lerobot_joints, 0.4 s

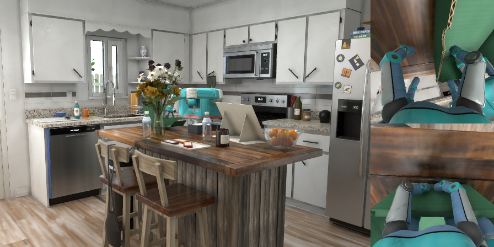R joints 102 39 -107 93 -73 62 111, 469 -128 960, 1 -2 -100, -71 71 -2, 15, tips 0 -15 119, 14 0 120, 0 14 119, -14 0 120. L joints 95 21 -82 104 -103 68 148, 369 -83 999, 20 -26 -94, 74 67 -3, 88, tips 0 51 123, 50 0 123, 0 -50 123, -60 0 122. Torso joints 489. Base. Camera 2311 2411 1340, -65 -75 -12, -75 66 0
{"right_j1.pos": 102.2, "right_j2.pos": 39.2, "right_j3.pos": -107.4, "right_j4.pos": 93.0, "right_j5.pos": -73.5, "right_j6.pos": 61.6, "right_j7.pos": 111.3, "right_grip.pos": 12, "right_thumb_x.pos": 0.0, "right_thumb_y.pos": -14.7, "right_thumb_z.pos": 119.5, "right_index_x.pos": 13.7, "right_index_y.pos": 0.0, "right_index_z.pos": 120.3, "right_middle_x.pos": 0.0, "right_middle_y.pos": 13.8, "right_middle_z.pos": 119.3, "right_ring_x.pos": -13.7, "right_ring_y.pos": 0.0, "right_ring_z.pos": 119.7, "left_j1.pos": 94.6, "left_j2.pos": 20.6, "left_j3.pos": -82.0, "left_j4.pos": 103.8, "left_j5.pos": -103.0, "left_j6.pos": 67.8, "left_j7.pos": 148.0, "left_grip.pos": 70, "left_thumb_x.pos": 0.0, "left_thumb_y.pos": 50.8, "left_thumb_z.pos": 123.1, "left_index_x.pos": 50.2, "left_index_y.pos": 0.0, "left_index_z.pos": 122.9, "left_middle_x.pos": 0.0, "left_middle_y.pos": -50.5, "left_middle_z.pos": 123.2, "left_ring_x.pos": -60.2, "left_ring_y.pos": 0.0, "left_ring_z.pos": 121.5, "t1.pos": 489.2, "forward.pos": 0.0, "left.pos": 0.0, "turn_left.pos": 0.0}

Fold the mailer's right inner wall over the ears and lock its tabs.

{"right_j1.pos": 102.3, "right_j2.pos": 39.1, "right_j3.pos": -107.1, "right_j4.pos": 93.0, "right_j5.pos": -73.2, "right_j6.pos": 61.8, "right_j7.pos": 111.2, "right_grip.pos": 0, "right_thumb_x.pos": 0.0, "right_thumb_y.pos": 1.3, "right_thumb_z.pos": 109.5, "right_index_x.pos": -10.2, "right_index_y.pos": -5.0, "right_index_z.pos": 103.4, "right_middle_x.pos": 1.0, "right_middle_y.pos": -6.4, "right_middle_z.pos": 105.8, "right_ring_x.pos": 7.5, "right_ring_y.pos": -5.0, "right_ring_z.pos": 105.8, "left_j1.pos": 94.3, "left_j2.pos": 19.2, "left_j3.pos": -82.8, "left_j4.pos": 100.3, "left_j5.pos": -100.1, "left_j6.pos": 69.2, "left_j7.pos": 145.8, "left_grip.pos": 70, "left_thumb_x.pos": 0.0, "left_thumb_y.pos": 51.2, "left_thumb_z.pos": 123.3, "left_index_x.pos": 50.3, "left_index_y.pos": 0.0, "left_index_z.pos": 123.1, "left_middle_x.pos": 0.0, "left_middle_y.pos": -50.8, "left_middle_z.pos": 123.1, "left_ring_x.pos": -40.8, "left_ring_y.pos": 0.0, "left_ring_z.pos": 125.7, "t1.pos": 488.7, "forward.pos": 0.0, "left.pos": 0.0, "turn_left.pos": 0.0}
